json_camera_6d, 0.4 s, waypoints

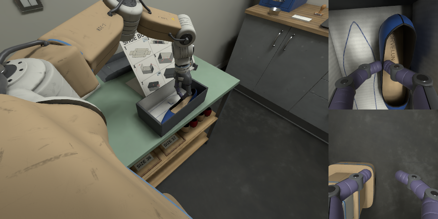R 510 331 254, 15 53 84, 65 58 -49, 36, tips 0 -26 146, 0 26 146. L 89 -64 721, 10 67 73, 66 51 -55, 0, tips 0 7 146, 0 -8 146. Base. Head 49 50. Camera 1371, 0 -64 -77
{"right": {"position": [0.510, 0.331, 0.254], "rotation": [0.744, -0.617, 0.256, 0.651, 0.583, -0.485], "gripper": 0.036, "thumb": [0.000, -0.026, 0.146], "index": [0.000, 0.026, 0.146]}, "left": {"position": [0.089, -0.064, 0.721], "rotation": [0.743, -0.544, 0.391, 0.662, 0.505, -0.554], "gripper": 0.000, "thumb": [0.000, 0.007, 0.146], "index": [0.000, -0.008, 0.146]}, "base": [0.000, 0.000, 0.000], "head": [0.863, 0.871]}

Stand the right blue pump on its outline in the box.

{"right": {"position": [0.510, 0.331, 0.255], "rotation": [0.741, -0.626, 0.244, 0.652, 0.583, -0.485], "gripper": 0.035, "thumb": [0.000, -0.026, 0.146], "index": [0.000, 0.026, 0.146]}, "left": {"position": [0.089, -0.064, 0.722], "rotation": [0.746, -0.542, 0.388, 0.659, 0.517, -0.546], "gripper": 0.014, "thumb": [0.000, 0.015, 0.146], "index": [0.000, -0.015, 0.146]}, "base": [0.000, 0.000, -0.001], "head": [0.862, 0.871]}
